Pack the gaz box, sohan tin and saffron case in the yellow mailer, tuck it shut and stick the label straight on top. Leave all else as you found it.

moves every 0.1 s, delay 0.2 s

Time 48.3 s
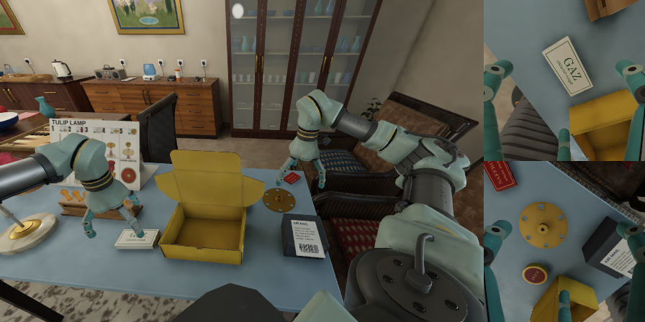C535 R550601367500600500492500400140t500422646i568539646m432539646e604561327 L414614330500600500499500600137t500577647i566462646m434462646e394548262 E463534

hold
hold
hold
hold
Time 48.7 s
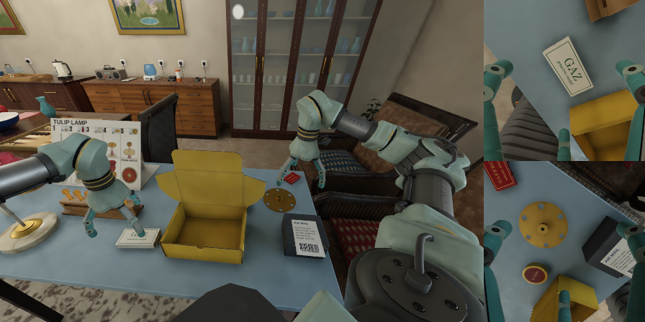C535 R550602368500600500492500400140t500422646i568539646m432539646e605561327 L415615331500600500499500600137t500577647i566462646m434462646e395548263 E463534

hold
L501508498t500496500i497502500m503502500
L502517497t500488500i489506500m511506500
L503530496t500488500i489506500m511506500
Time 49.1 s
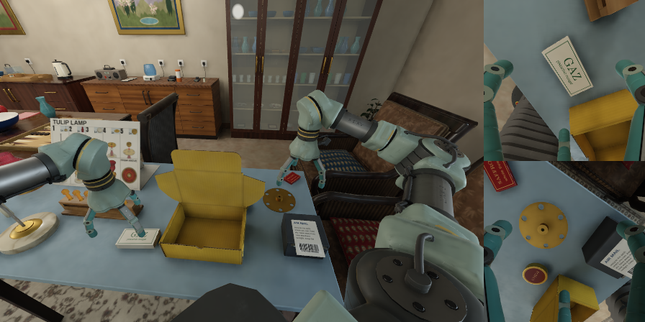C535 R550602368500600500492500400140t500422646i568539646m432539646e605561327 L415615331500600500499500600135t500576647i566462646m435462646e395549263 E463534

L504538495t500492500i490506500m510506500
L503542495t500495500i489506500m511506500
L503539496t500496500i489506500m511507500
L502534497t500495500i490506500m510506500
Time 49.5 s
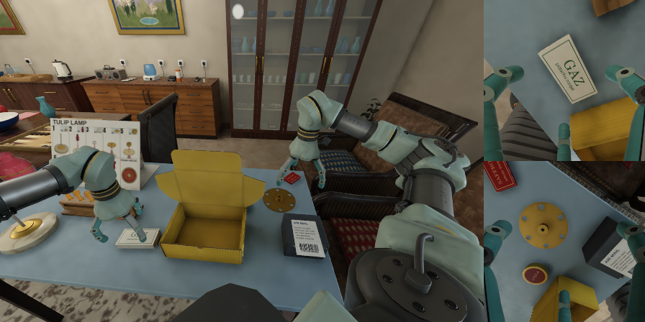C535 R550602368500600500492500400140t500422646i568539646m432539646e605561327 L416626330500600500499500600106t500563647i552470647m448470646e395555263 E463534

L501529498t500493500i490506500m510506500
L500523498t500491500i490506500m510506500
L500518498t500491500i495503500m504503500
Lt500491500i496503500m504503500
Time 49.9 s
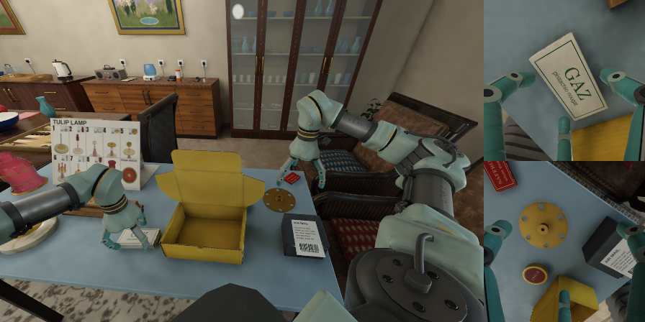C535 R550602368500600500492500400140t500422646i568539646m432539646e605561327 L416636329500600500499500600080t500555647i539477647m461477647e395562264 E463534

L500506499t500489500i497502500m503502500
L500502499t500497499i494504499m506504499
L500502498500501500500t500493498i488508497m512508497
Lt500488498i483511495m517511495
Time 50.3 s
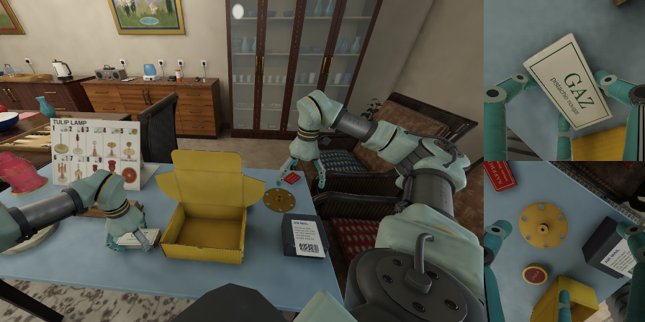C535 R550602368500600500492500400140t500422646i568539646m432539646e605561327 L416639329500600500499500600072t500549647i535478647m464478647e395564264 E463534

Lt500486498i488510496m513510496
Lt500481498i490511497m510511497
Lt500482498i495511498m505511498
Lt500483498i496512498m504512498
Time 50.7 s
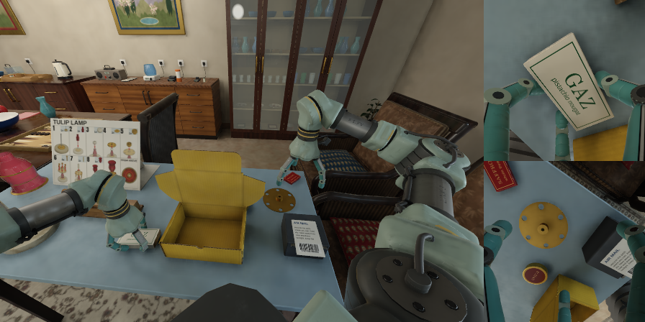C535 R550602368500600500492500400140t500422646i568539646m432539646e605561327 L416639329500600500500500600059t500549646i525481645m475481645e395564264 E463534

hold
Li496514497m503514497
hold
Li497514498m502514498
hold
Li499514498m501513498
L500501499
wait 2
L500490499
L500478499
L500459499
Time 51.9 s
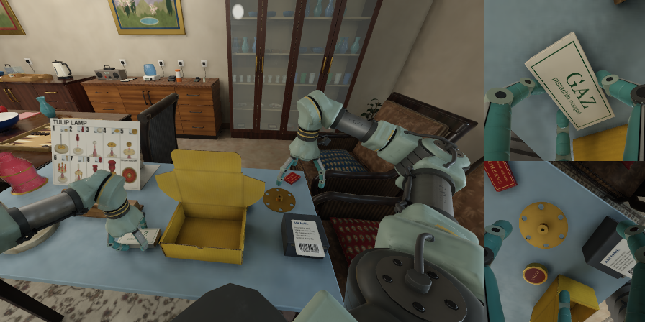C535 R550602368500600500492500400140t500422646i568539646m432539646e605561327 L416639329500600500500500600059t500551647i526482645m474483645e395563264 E463534

L501446498500499499500
L503437499500497499500
L507439499500494500500
L517453501500486500500
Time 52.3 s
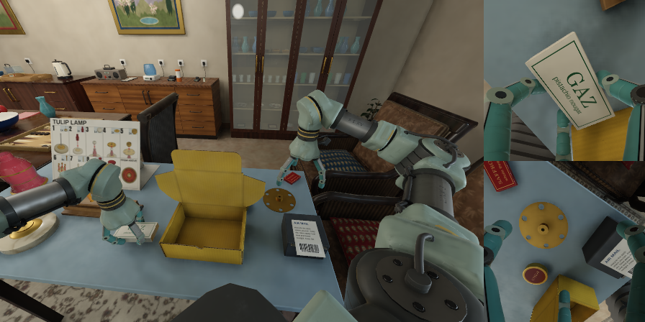C535 R550602368500600500492500400140t500422646i568539646m432539646e605561327 L416628329500600500500500600059t500551647i526483645m474483645e395557263 E463534

L528472502500477500500
L536489503500471500500
L538498503500468500500
L539502503500467500500
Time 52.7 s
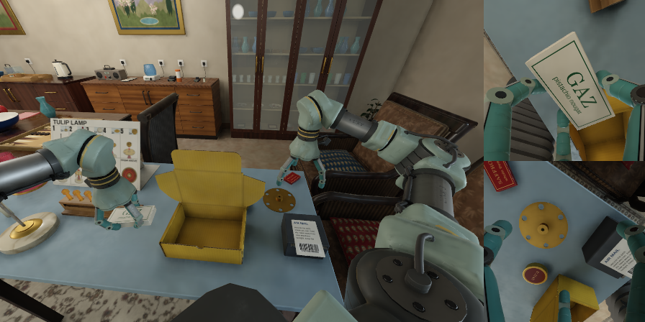C535 R550602368500600500492500400140t500422646i568539646m432539646e605561327 L422611330500600500482500598059t500551647i526483645m474483645e398546265 E463534

L539504503500467500500
L540504504500467500500
L540505503500467500500
L540505503500467500500
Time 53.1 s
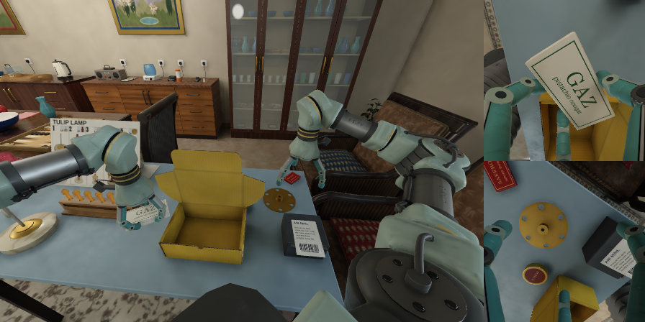C535 R550602368500600500492500400140t500422646i568539646m432539646e605561327 L434611331500600500451500587059t500551647i526483645m474483645e402547268 E463534

L539504503501467500500
L540504504501467499500
L539504504500466499500e527511516
L540504503500466499500e528513516
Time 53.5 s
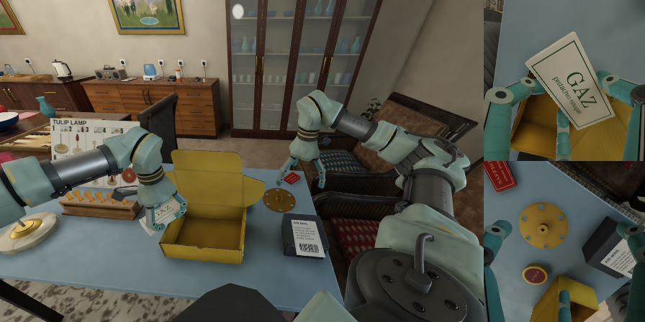C535 R550602368500600500492500400140t500422646i568539646m432539646e605561327 L449612333499600500419499559059t500551647i526483645m474483645e411550274 E463534

L538504503500467500500e529511515
L533503502500472500500
L526503501500478500500
L516501500500487500500
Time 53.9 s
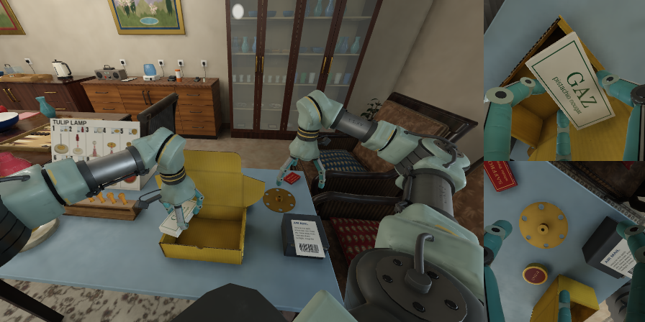C535 R550602368500600500492500400140t500422646i568539646m432539646e605561327 L462614335500600500403500524059t500551647i526483645m474483645e420554279 E463534

hold
hold
hold
hold
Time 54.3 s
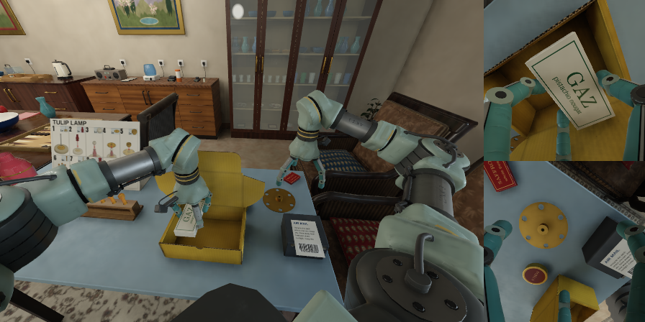C535 R550602368500600500492500400140t500422646i568539646m432539646e605561327 L467614336500600500400500509059t500551647i526483645m474483645e423555280 E463534

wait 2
L500500497
L500500496
hold
L500499497
hold
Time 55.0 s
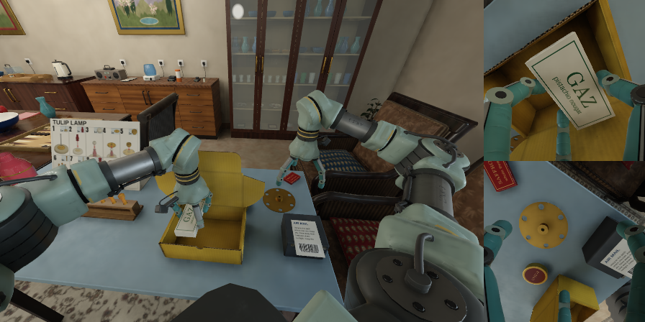C535 R550602368500600500492500400140t500422646i568539646m432539646e605561327 L467614335500600500400500509059t500551647i526483645m474483645e422555280 E463534

hold
L500500498
L500501498
L500506498
L500514499
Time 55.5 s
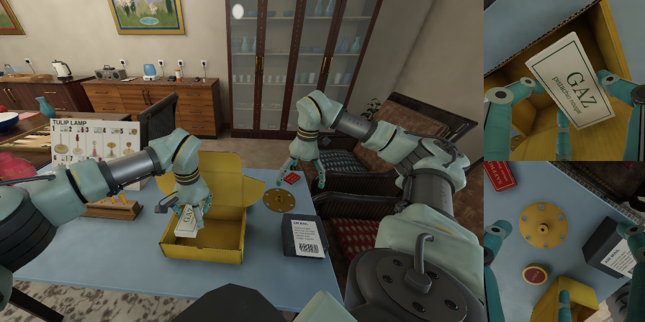C535 R550602368500600500492500400140t500422646i568539646m432539646e605561327 L467614335500600500400500509059t500551647i526483645m474483645e422555280 E463534

L499526499
L499536499
L499542499
L500545499
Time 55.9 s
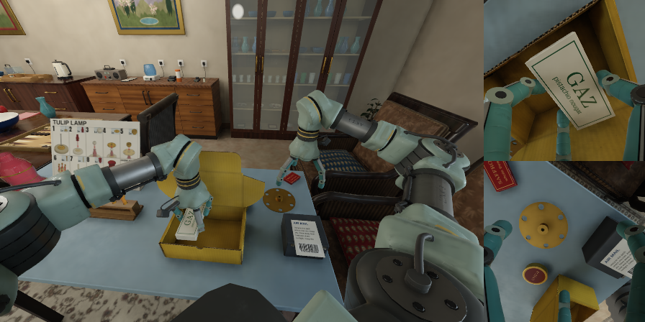C535 R550602368500600500492500400140t500422646i568539646m432539646e605561327 L467619335500600500400500509059t500551647i526483645m474483645e422557280 E463534

L500539498
L500531498
L500521498t500481497i500513498m500512498
L500513499
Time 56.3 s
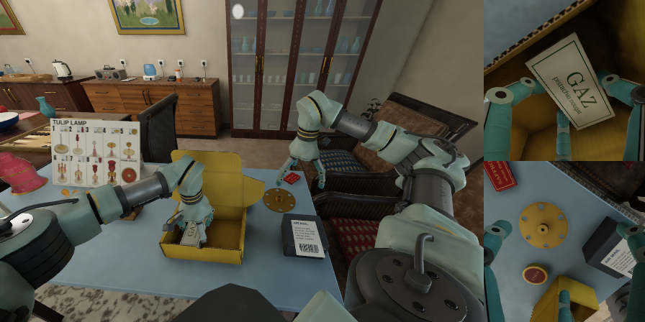C535 R550602368500600500492500400140t500422646i568539646m432539646e605561327 L467633335500600500400500509059t500551647i526483645m474483645e423566280 E463534

L500507499
hold
hold
hold
